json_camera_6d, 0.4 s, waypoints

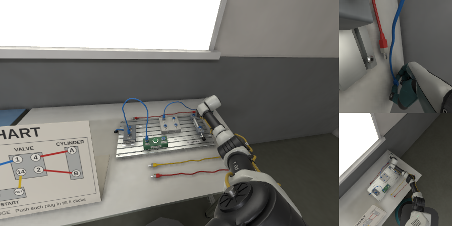R 290 -27 932, 53 42 73, -43 -61 67, 4, tips 17 33 106, 18 60 107, 6 44 73, -10 40 65, -21 39 59. Base. Head -41 36. Camera 565, 7 -76 -65
{"arm": {"position": [0.290, -0.027, 0.932], "rotation": [-0.727, 0.672, 0.142, -0.431, -0.608, 0.667], "gripper": 0.004, "thumb": [0.017, 0.033, 0.106], "index": [0.018, 0.060, 0.107], "middle": [0.006, 0.044, 0.073], "ring": [-0.010, 0.040, 0.065], "little": [-0.021, 0.039, 0.059]}, "base": [0.000, 0.000, 0.000], "head": [-0.715, 0.620]}

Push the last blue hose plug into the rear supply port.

{"arm": {"position": [0.271, -0.051, 0.898], "rotation": [-0.749, 0.663, 0.016, -0.477, -0.556, 0.681], "gripper": 0.000, "thumb": [0.019, 0.044, 0.101], "index": [0.020, 0.048, 0.102], "middle": [0.006, 0.044, 0.069], "ring": [-0.010, 0.040, 0.061], "little": [-0.020, 0.040, 0.056]}, "base": [-0.001, -0.001, 0.000], "head": [-0.714, 0.620]}
